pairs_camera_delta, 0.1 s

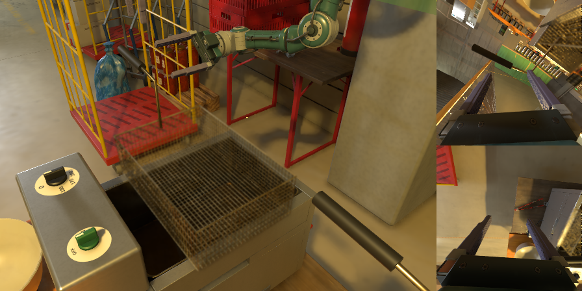R -248 -397 1065, 1 80 60, 58 48 -66, 80. L -125 -215 865, -81 35 -47, 47 87 -15, 80. Camera 766, -1 -80 -60

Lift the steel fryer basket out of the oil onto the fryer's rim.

done
